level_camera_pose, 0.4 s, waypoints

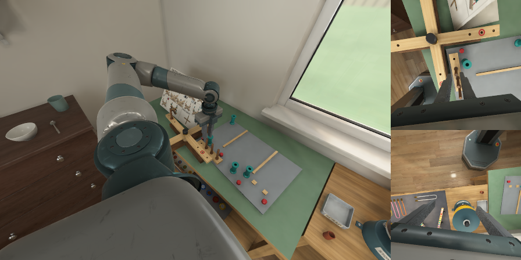R 628 299 -91, 0 100 0, -47 0 88, 128. L 61 563 511, 0 100 0, 81 0 58, 26. Base. Head 62 45. Camera 690, 0 71 70, 100 0 0
R657575227500600500453500588128 L515641378500600500581500558026 B500500500 E500500

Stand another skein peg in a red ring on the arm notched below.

L515653378500600500581500558026
